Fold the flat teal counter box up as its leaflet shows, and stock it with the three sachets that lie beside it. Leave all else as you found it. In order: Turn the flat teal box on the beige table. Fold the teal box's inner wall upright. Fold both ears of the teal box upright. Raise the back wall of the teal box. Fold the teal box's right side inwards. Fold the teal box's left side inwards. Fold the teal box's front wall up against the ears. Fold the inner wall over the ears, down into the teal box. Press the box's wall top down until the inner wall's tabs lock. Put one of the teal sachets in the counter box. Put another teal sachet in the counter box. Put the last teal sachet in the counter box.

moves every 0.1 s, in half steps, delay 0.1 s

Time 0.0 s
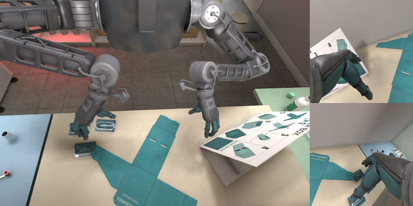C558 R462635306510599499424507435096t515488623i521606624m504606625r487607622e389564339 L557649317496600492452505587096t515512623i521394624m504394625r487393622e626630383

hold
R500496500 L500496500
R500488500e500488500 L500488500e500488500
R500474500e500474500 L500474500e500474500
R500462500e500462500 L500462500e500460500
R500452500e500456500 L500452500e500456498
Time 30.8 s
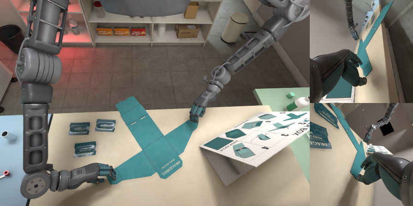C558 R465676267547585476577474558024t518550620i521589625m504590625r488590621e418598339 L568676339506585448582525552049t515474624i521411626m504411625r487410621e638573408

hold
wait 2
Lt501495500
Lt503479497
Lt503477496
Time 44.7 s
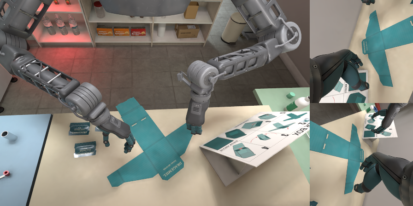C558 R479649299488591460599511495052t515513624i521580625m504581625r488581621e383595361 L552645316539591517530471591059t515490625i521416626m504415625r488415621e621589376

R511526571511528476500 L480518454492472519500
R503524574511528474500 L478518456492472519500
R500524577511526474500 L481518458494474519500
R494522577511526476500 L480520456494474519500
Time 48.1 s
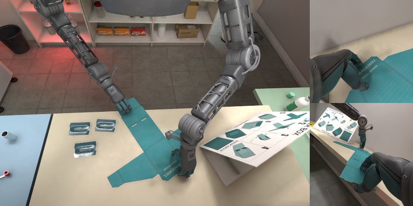C558 R478683355538591485547467418053t515512624i521580625m504580625r488581621e389604434 L537679283477597507467485593061t515491624i521416626m504414625r488415621e597609373

R503490492531500522500t500502500m500500501 Lm500503500
R505492491533500524500
R505492491533500524500t500503500 Lm500504500
R503494492533500524500t500504500m499501501
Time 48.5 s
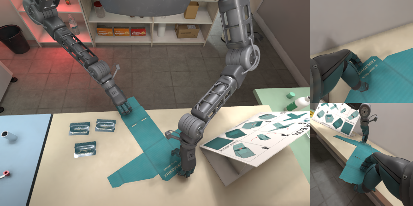C558 R479680354524597504550491414054t515511624i521580625m504579625r488580621e385606421 L537679283477597507467485593061t515491624i521416626m504414625r488415621e597609373

R503496492535500524500t500505500m499502501
R505496491535500524500 Lm500505500
R505496491535500524500t500506500
R505498491535502524500m499503502r499501501
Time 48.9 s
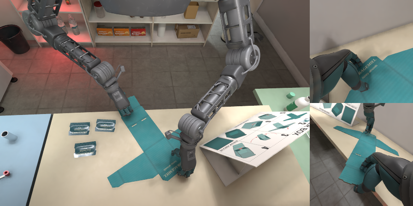C558 R480678353509596526550519415054t515511624i521580625m504579625r488580621e389613410 L537679283477597507467485593061t515491624i521416626m504414625r488415621e597609373

R505498489535502524500t501507500 Lm501505500
R505498491533500520500
R507496491517492508500m499504501 Lm501506500
R509494493501484492500t501507499
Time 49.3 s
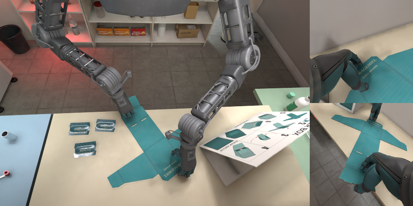C558 R481676352495589546546543422053t515512625i521580625m504579626r487580622e397618400 L537679283477597507467485593061t515491624i521416626m504415625r488415621e597609373

R513492490490480481500r500501500 Lm500506500
R514490486485480480500m501500499r501500500
R516484480481490480500t500508500m501498499
R515480478477500481500 L497504504
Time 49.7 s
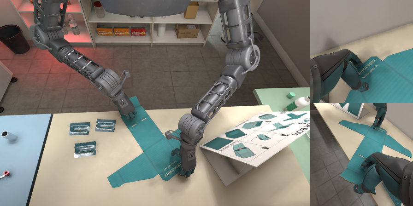C558 R483675350500592539560532426054t516512624i521580625m504582626r487581622e393616400 L537679283477597507467485593061t515491624i521416626m504415626r488415621e597609373

R510484485484504488500
R503492496493502495500t499504500 Lm500506500
hold
Rt499502500
